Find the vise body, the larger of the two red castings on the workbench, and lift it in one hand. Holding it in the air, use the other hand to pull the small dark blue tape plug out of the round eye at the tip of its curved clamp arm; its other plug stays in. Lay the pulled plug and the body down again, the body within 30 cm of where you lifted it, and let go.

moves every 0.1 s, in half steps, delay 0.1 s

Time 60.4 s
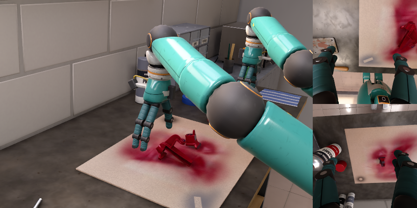C520 R582582531500600500450500413126t500425646i512574647m488574647e593544460 L506590452500600500550500587126t500575645i512426647m488426647e535546384

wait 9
Rt500501500i500499500m500499500 L502502500500502500500t500499500i500501500m500501500
Rt500509500i500491500m500491500 L509506506501508502500t500491500i500509500m500509500
Rt500512500i500488500m500488500 L516512512501518504500t500488500i500512500m500512500
Rt500511500i500489500m500489500 L520514513503534507500t500489500i500511500m500511500
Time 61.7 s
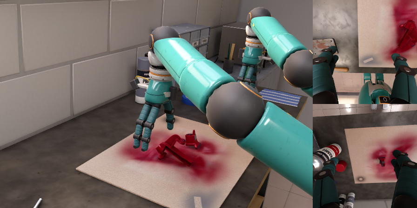C520 R582582531500600500450500413120t500430646i512568647m488568647e593544460 L507591453498600501554500584121t500570646i512432647m488432647e535546384

Rt500508499i500490499m500490499 L520514513504548511500t500492500i500511500m500511500
Rt500506500i500489500m500489500 L519512515503554513500t500493500i500511500m500511500
Rt500506500i500489500m500489500 L523512518501554513500t500494500i500511500m500511500
Rt500506500i500488500m500488500 L525512518499552512500t500494500i500511500m500511500
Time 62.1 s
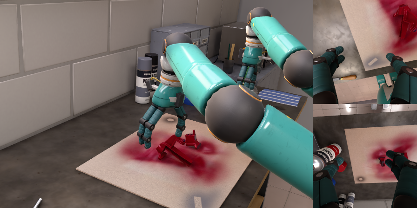C520 R582582531500600500450500414098t500440646i512556647m488556647e593544460 L511594455492600504577504564099t500560646i512444647m488444647e535547381

Rt500507500i500489496m500489496 L524512520499552514500t500494500i500511500m500511500
Rt500508500i500489492m500489492 L526512520499552514500t500493500i500511500m500511500e502496499
Rt500508500i500487485m500487485 L526512520499552514500t500492500i500511500m500511500
Rt500509497i500488487m500488487 L526512520496552516500t500491500i500510500m500510500
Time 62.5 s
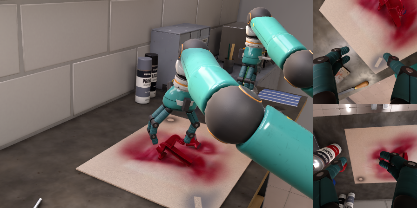C520 R582582531500600499450500413072t500450646i512539641m488539641e593544460 L517597460483598508596514525076t500551646i512458647m488458647e535547381

Rt500509494i500489492m500489492 L528512523494552515500t500491500i500505500m500505500
Rt500509490i500490497m500490497 L529512525494552517500t500491500i500504500m500504500
Rt500512486i500489499m500489499 L528512523494552517500t500491500
Rt500511489i500488499m500488499 L528514523492552517500t500496499i500506499m500506499
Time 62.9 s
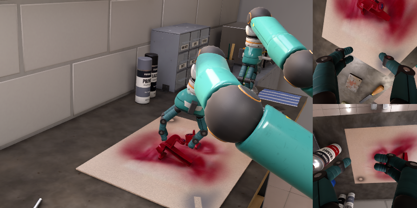C520 R582582531500600500450500413050t500460640i512527631m488527631e593544460 L522599465476596512596525490060t500542646i512465647m488465647e535547383

Rt500509494i500489500m500489500 L528514523490550518500t500482496i500516497m500516497e506496520
Rt500506498i500495500m500495500 L527514525489550520500t500495499i500503499m500503499e508494520
Rt500505500i500496500m500496500 L525512524489550520500t500500501i500496501m500496501e506496518
Rt500505500 L524514522487548520500
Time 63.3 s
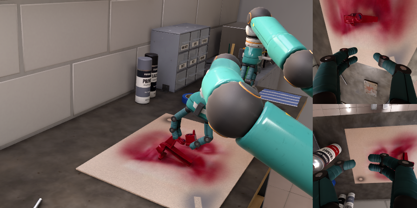C520 R582582531500600499450500414025t500473629i512515631m488515631e593544460 L528602470467593517578537449038t500529644i512474645m488474645e536547386

Rt500512500 L524514522487548520500t500504501
Rt500505499i500498499m500498499 L524514522485548521500
Rt500511495i500491496m500491496 L522514521485548521500
Rt500505500i500499500m500499500 L520514521482548523500
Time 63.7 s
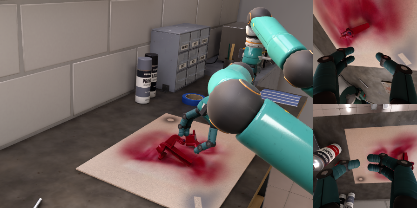C520 R582582531500600500450500413014t500482629i512512630m488512630e593544460 L533605475459589521547540421050t500534646i512468647m488468647e537547391

Ri500502501m500502501 L518516519482546523500
Rt500505498i500498499m500498499 L516516518482546523500
Rt500500501i500502501m500502501 L514516518481546522500e512494521
L512516517480544524500
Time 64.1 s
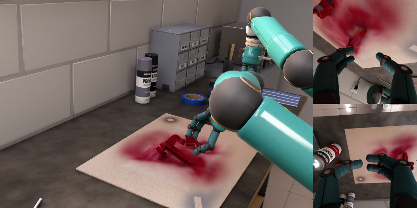C520 R582582531500600500450500414004t500488627i512510629m488510629e593544460 L537609480453585525510533406050t500534646i512468647m488468647e538547395

L511518515478542526500
Ri500502501m500502501 L507518512478542526500
L504516511478542524500
L502516509481536522500
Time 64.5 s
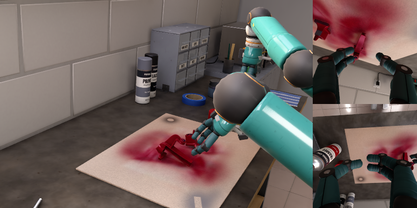C520 R582582531500600500450500413008t500486629i512512630m488512630e593544460 L539612483445579528474516405050t500534646i512468647m488468647e541546400

L501516506483530519500
L495518505487520513500
L491522502492510506500
L494516501
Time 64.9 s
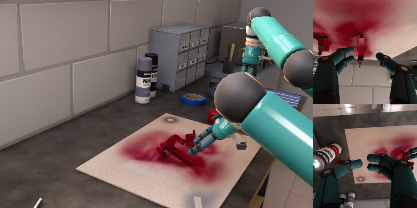C520 R582582531500600500450500413009t500486629i512512631m488512631e593544460 L538616484441575530455500411050t500534646i512468647m488468647e542547403

hold
hold
L502512511t500495500i500505500m500505500
L502526519502502500500i500506500m500506500
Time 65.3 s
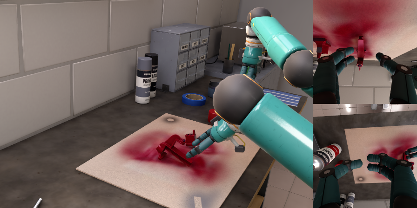C520 R582582531500600500450500414009t500486629i512512631m488512631e593544460 L538618484441575530454500411050t500534646i512468647m488468647e541548403

L493536523t500495500
L483538521t500494500i500506500m500506500
L480534516t500494500i500506500m500506500
L481528512t500494500i500506500m500506500
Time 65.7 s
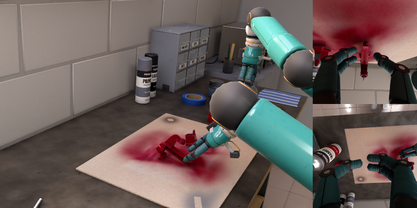C520 R582582531500600500450500414009t500486629i512512631m488512631e593544460 L536625489442575531454500411036t500528646i512475647m488475647e541553407

L486518507t500494500i500506500m500506500
L493510504t500494500i500506500m500506500
Lt500494500i500506500m500506500
Lt500494500i500506500m500506500
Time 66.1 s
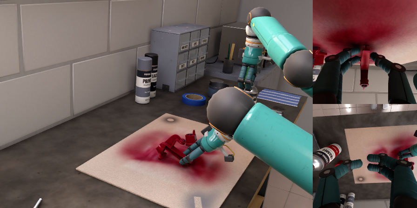C520 R582582531500600500450500414009t500486629i512512631m488512631e593544460 L533629490442575531453500411023t500521646i512481647m488481647e540556409

L500500500t500494500i500506500m500506500
Lt500494500i500506500m500506500
Lt500500499i500506499m500501499
Lt500501499i500506499m500501499
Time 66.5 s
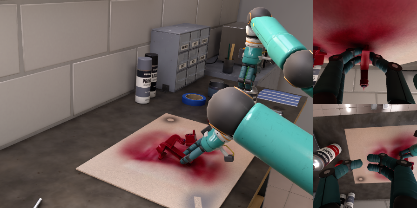C520 R582582531500600500450500413009t500486629i512512631m488512631e593544460 L533629491442575531453501412011t500515646i512488647m488486648e540556409

Lt500490496i500506497m500509497
Lt500473487i500517492m500521491
Lt500461475i500527485m500530484
Lt500463474i500529483m500531482
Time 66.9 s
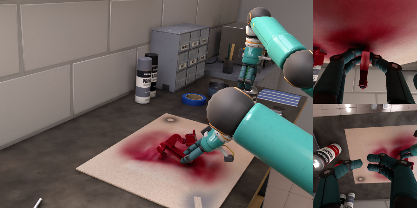C520 R582582531500600500450500413009t500486629i512512631m488512631e593544460 L533629491442575531453501412005t500512645i512490646m488489647e540556409

Lt500468480i500527485m500528485
L500498500500500500500t500470481i500528484m500529484
hold
Li500529484m500530483
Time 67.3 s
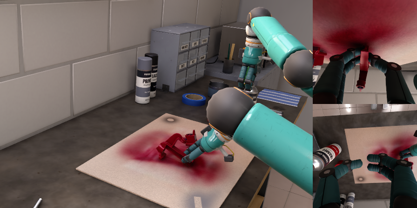C520 R582582531500600500450500413009t500486629i512512631m488512631e593544460 L533629490442575531453501412003t500509643i512490646m488489647e540556409

Lt500469480i500530483
Lm500531482
Lt500468479i500531482m500531481
Lt500468478i500531481m500532481
Lt500467478i500532481
Lt500467477i500532480m500533480
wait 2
R479500493500506502500 L500488500
R458502488497514505500 L500478500
R440500482493526513500 L496470499501492504500
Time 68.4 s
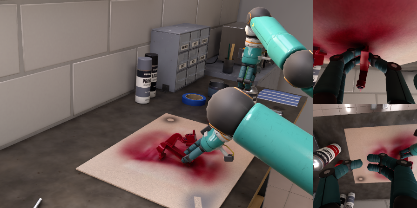C520 R582582531500600499449499414009t500486629i512512631m488512631e593545460 L533629491442576531453501412003t500509643i512490646m488489647e540556408

R431498480489540520500 L494466501502482509500
R425494479485546521500 L487464503503472513500
R419492475483548521500 L476462505505466515500
R414490472481548520500e501496502 L466466505504464517500
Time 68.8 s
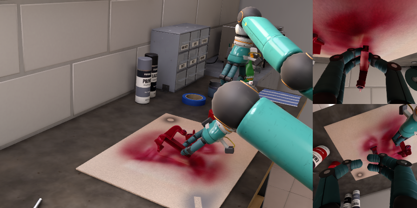C520 R565582527487599494429486431009t500486629i512512631m488512631e592546461 L531621491435572524464500407003t500509643i512490646m488489647e543553411

R411488467479546520500e501496502 L458472505506464518500
R411486467477546519500e501496504 L454476504506466520500t500467478m500534479
R411490467476546517500 L450482505506468520500
R409488467474546516500 L445484506507468522500
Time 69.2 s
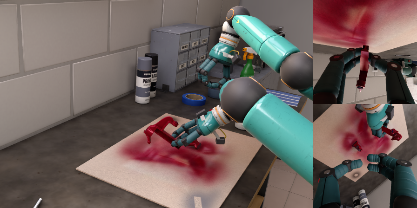C520 R546579520470594487413467463009t500486629i512512631m488512631e592546462 L522615491422563508490500400003t500509643i512490646m488489647e549553419

R411492467472544516500 L441488505509468523500
R414494466470542516500 L441488507509468525500
R418496465468542515500 L439490506509470525500
R424500466464542514500 L439490506508472527500
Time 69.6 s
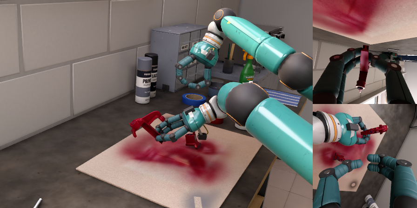C520 R526577513454587480411454501009t500486629i512512631m488512631e591547463 L509612492414550491515507401002t500509643i512491646m488490647e553559427

R428504465464540514500 L441488505510472527500
R436510467462538512500 L452486505509476525500
R444514469460536511500 L460486505507480522500
R455520471460534511500 L470488505504486517500t500468479i500528484m500532479
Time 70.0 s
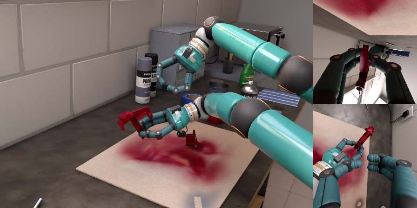C520 R510578505440576474422451539009t500486629i512512631m488512631e590549462 L496610493410535475533518407000t500509643i512493644m488491647e560571436

R465526473461532509500 L483492502503492513500
R477530476463528508500 L492492500503496507500
R487532478470522507500
R496534483483512504500 L500498500
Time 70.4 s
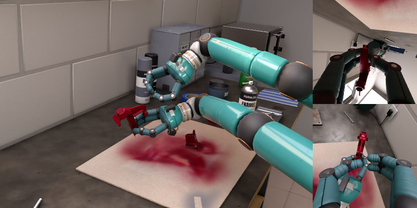C520 R501583499428563470438462569009t500486629i512512631m488512631e590552458 L492608494409527469538524411000t500509643i512493644m488491647e566580441

R503534486 Lm500533478
R504522493
R501508496500500500500
hold
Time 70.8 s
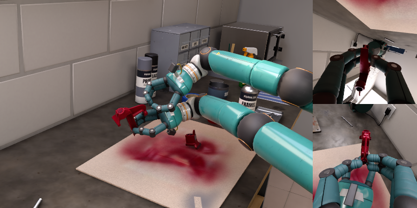C520 R501589496425559469443467575009t500486629i512512631m488512631e590555454 L492608494409527469538524411000t500509643i512493644m488491646e566580441

hold
R502504499494502501500 L500498500507498504500
R503508497488504499500 L500498500515494507500
R503508497485506501500 L500500500519494508500
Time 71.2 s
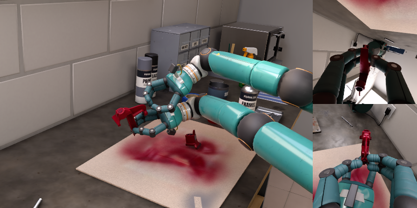C520 R501590496425558468443468576009t500486629i512512631m488512631e590555454 L492608494409527469538526411000t500509643i512493644m488491646e566580441

R505508497485506501500 L502500500519494506500
R505508495485506501500 L500498500517494506500
R503506497490504500500 L502498500515496506500m500534477
hold
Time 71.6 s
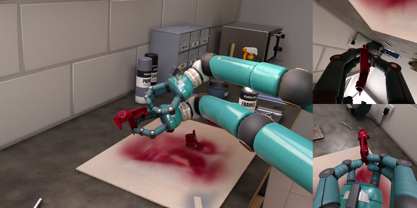C520 R501591495424555466446476581009t500486629i512512631m488512631e590555453 L492608494409527468541539417000t500509643i512493644m488491646e567582442

R500502500498500500500
L500500500
hold
hold
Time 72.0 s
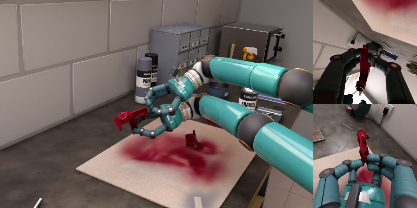C520 R502592495423553465447479582009t500486629i512512631m488512631e590555454 L492608494409527469541544420000t500509643i512493644m488491646e566581441

R497502497
R493504496
R491506496
R493504496
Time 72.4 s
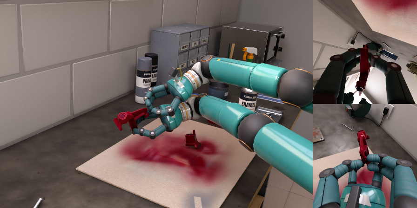C520 R501592495423554465447479582009t500486629i512512631m488512631e589555454 L492608494409527469541544420000t500509643i512493644m488491646e566581441

R493504494 Lt500468480i500527485m500534476
R493504494
hold
R498502500
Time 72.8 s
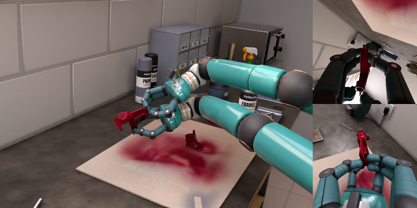C520 R499593494423554465447479582009t500486629i512512631m488512631e589556454 L492608494409527469541544420000t500509643i512493644m488491646e566581441

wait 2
Rt500505500i500496500m500496500
R500500502i500495500m500495500
Rt500501500i500495500m500495500
Rt500498500i500495500m500501500 Lm500535475
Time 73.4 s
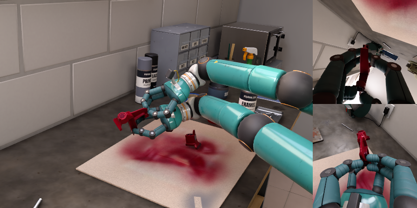C520 R499594494423554465447479582004t500489630i512510631m488510631e589556454 L491608494409527469541544420000t500509643i512493644m488491646e566581441

Rt500502498i500499499m500498498
Rt500506496i500497497m500496497
R500500500501500502500t500510495i500495496m500492496
R500500500513494507500t500510494m500491495
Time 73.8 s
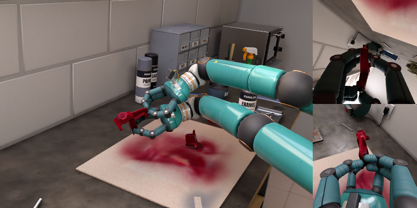C520 R499594494423553465447479582002t500488629i512506629m488510630e589556454 L491608494409527469541544420000t500509643i512493644m488491646e566581441

R500502498522488509500t500510494i500496498
R500502498517490506500m500490495
hold
R500500502 L502498500500500502500
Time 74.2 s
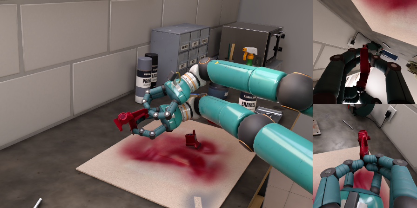C520 R499594493423554466444468576001t500489630i512505629m488509631e589557453 L491608494409527469541544420000t500509643i512492644m488491646e566581441

hold
hold
R502500500501500502500
R503498503501502502500 Lt500469481i500527486m500535474
R503496503501504502500
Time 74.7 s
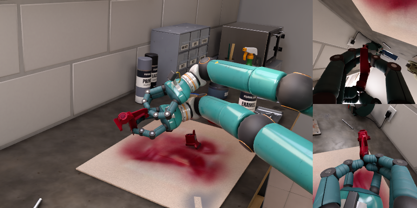C520 R499594494423553466444467576001t500489630i512505629m488509631e589557452 L491608494409527468541544420000t500509643i512492644m488491646e567581441

R505496503503506503500
R507494504503506505500
R507492504503506505500
R508492502t500511493i500494497m500490494
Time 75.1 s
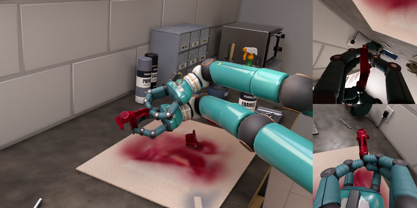C520 R500594494421553469447465577001t500489630i512505629m488509632e590557450 L492608494409527468541544420000t500509643i512492644m488491646e567581441

R506494501501502502500
Rt500510494i500491495m500497499
Ri500495498m500497500
Rt500506497m500497499
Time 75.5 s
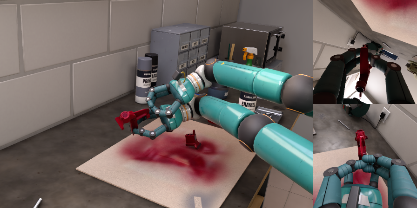C520 R501592495418551472450463578000t500495626i512502628m488502627e590557448 L492608494409527468541544420000t500509643i512492645m488492646e566581441

Rt500506497i500495498m500496499
Rt500507497
Rt500507496
R506496501t500505496i500496498m500497499
R514488503t500499499i500502500m500502501 L504496499
R518478502502498500500t500493501i500508501m500508502 L513496499499502496500
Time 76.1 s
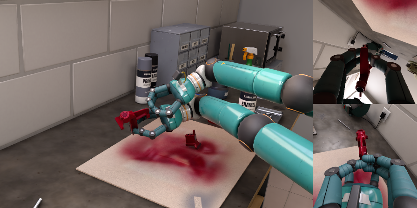C520 R502592495419551472450463578000t500496628i512502629m488502628e590557448 L492608494409527469541544420000t500509643i512493645m488492646e566581441

R516468500506494499500t500491502i500510502m500511503 L523494499498504491500
R515456499511486498500m500509502 L533494497495508485500
R513444499517480498500t500496501 L544496498491516475500
R512432501521476499500i500502500 L552498496491520469500
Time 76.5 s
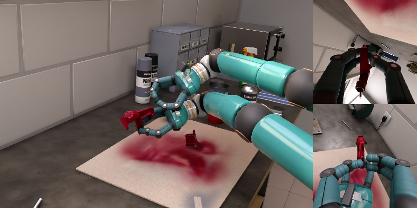C520 R505584495421553469444459572007t500487630i512511631m488512631e592553448 L497607494410534473540538417000t500509643i512493645m488492646e563574438

R511428498523476499500e500482525 L557502495492522465500i500527485m500535473
R508432500519480498500e501486523 L556508497492524465500
R504442499513486499500 L556512498491526467500
R502452500508490500500 L556516498491528469500
